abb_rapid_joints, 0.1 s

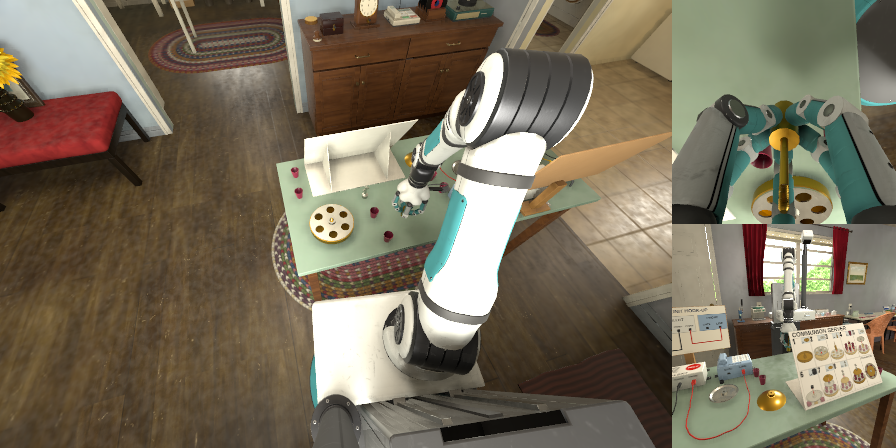R joints 17 28 119 0 34 -134, 496 -133 99, 0 0 -100, -46 89 0, 17, tips 0 -16 145, 16 -6 145, 10 14 145, -11 13 146, -16 -5 146. Torso joints 685. Base. Camera 11 178 837, 52 -6 -85, -12 -99 0
MoveAbsJ [16.9,27.7,118.7,-0.2,33.6,-134.1], vmax, fine, tool0;
g_MoveTo 17.4;
Set_thumb [0.0,-16.3,145.3];
Set_index [15.9,-6.0,145.3];
Set_middle [9.9,13.5,145.3];
Set_ring [-10.7,13.3,145.8];
Set_little [-15.7,-4.6,145.7];
Set_torso [685.1];
Set_base [0.0,0.0,0.0];

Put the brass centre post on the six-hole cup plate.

MoveAbsJ [10.2,26.6,120.1,-0.3,33.3,-133.8], vmax, fine, tool0;
g_MoveTo 2.4;
Set_thumb [0.0,1.5,134.4];
Set_index [-8.1,5.0,127.3];
Set_middle [-5.9,-7.5,127.3];
Set_ring [7.3,-7.7,126.8];
Set_little [10.3,1.4,126.7];
